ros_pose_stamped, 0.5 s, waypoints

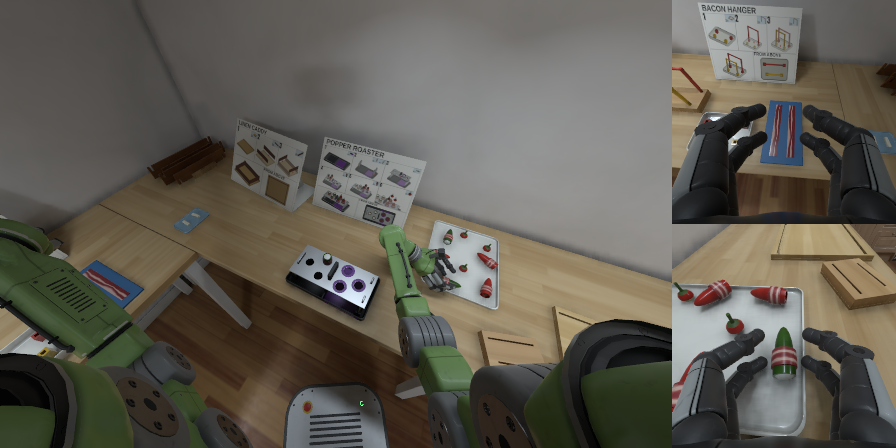R 441 -398 42, -33 -78 -53, -92 39 0, 41, tips 19 -29 147, 18 28 147, -18 28 147, -18 -29 146. L 414 682 313, 35 74 -58, 91 -43 0, 40, tips 18 28 147, 18 -28 147, -18 -28 147, -18 28 147. Base. Camera 110 -3 741, 65 -3 -76, -5 -100 0
right_pose: {position: {x: 0.4409, y: -0.3981, z: 0.0418}, orientation: {x: 0.484, y: -0.728, z: 0.268, w: 0.405}}
right_gripper: {position: 0.0411}
right_thumb: {thumb_x: 0.0186, thumb_y: -0.0287, thumb_z: 0.1467}
right_index: {index_x: 0.0184, index_y: 0.0284, index_z: 0.1466}
right_middle: {middle_x: -0.0184, middle_y: 0.0284, middle_z: 0.1465}
right_ring: {ring_x: -0.0184, ring_y: -0.0286, ring_z: 0.1464}
left_pose: {position: {x: 0.4140, y: 0.6817, z: 0.3133}, orientation: {x: -0.749, y: -0.476, z: -0.389, w: 0.247}}
left_gripper: {position: 0.0397}
left_thumb: {thumb_x: 0.0184, thumb_y: 0.0279, thumb_z: 0.1469}
left_index: {index_x: 0.0184, index_y: -0.0278, index_z: 0.1467}
left_middle: {middle_x: -0.0184, middle_y: -0.0278, middle_z: 0.1467}
left_ring: {ring_x: -0.0184, ring_y: 0.0278, ring_z: 0.1467}
base: {forward: 0.0000, left: 0.0000, turn_left: 0.000}

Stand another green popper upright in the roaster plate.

right_pose: {position: {x: 0.4410, y: -0.3979, z: 0.0409}, orientation: {x: 0.489, y: -0.726, z: 0.271, w: 0.401}}
right_gripper: {position: 0.0306}
right_thumb: {thumb_x: 0.0186, thumb_y: -0.0237, thumb_z: 0.1467}
right_index: {index_x: 0.0184, index_y: 0.0234, index_z: 0.1466}
right_middle: {middle_x: -0.0184, middle_y: 0.0255, middle_z: 0.1466}
right_ring: {ring_x: -0.0184, ring_y: -0.0236, ring_z: 0.1464}
left_pose: {position: {x: 0.4138, y: 0.6817, z: 0.3132}, orientation: {x: -0.747, y: -0.480, z: -0.389, w: 0.247}}
left_gripper: {position: 0.0399}
left_thumb: {thumb_x: 0.0184, thumb_y: 0.0285, thumb_z: 0.1469}
left_index: {index_x: 0.0184, index_y: -0.0281, index_z: 0.1468}
left_middle: {middle_x: -0.0184, middle_y: -0.0281, middle_z: 0.1468}
left_ring: {ring_x: -0.0184, ring_y: 0.0281, ring_z: 0.1468}
base: {forward: -0.0002, left: 0.0001, turn_left: 0.000}
